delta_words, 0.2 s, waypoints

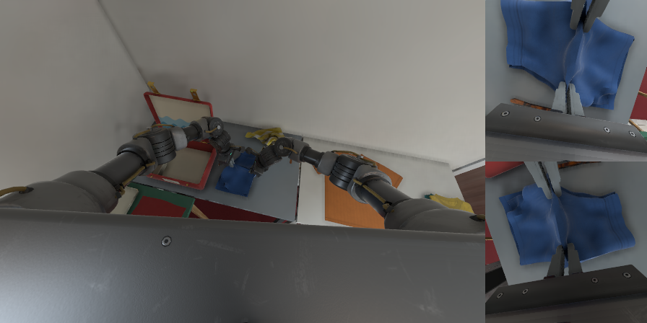R 47 779 378, -35 93 12, 33 0 94, 9. L -58 779 414, 20 98 -7, -34 0 -94, 5. Base. Head 3 61. Camera 843, 0 87 48, 100 0 0

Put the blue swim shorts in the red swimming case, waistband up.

R up 13 tipaway 0 close 2 L left 1 up 13 tipaway 0 close 5 B499500500
